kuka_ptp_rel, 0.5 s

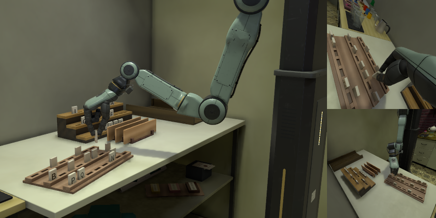R joints -24 10 108 16 -81 -21, 548 287 113, 3 4 -100, 67 74 5, 0, tips 19 45 149, 22 67 151, 8 54 78, -13 50 69. Torso joints 647. Base. Camera -455 1198 477, 59 -78 -20, -80 -60 1

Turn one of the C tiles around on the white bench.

PTP_REL {A1 9.35, A2 10.09, A3 -16.90, A4 15.64, A5 -5.27, A6 -27.45}
